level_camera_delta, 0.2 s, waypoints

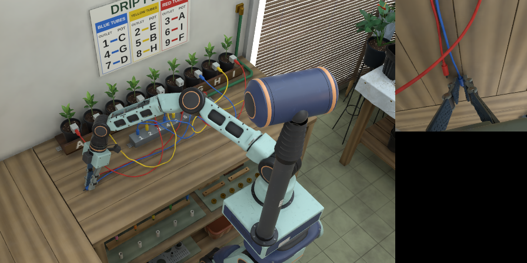R -370 1463 1056, -25 94 -23, 68 0 -73, 13. Base. Camera 1486, 3 73 68, 100 -4 0

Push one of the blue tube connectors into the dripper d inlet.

R500503501500500500488 B500500500
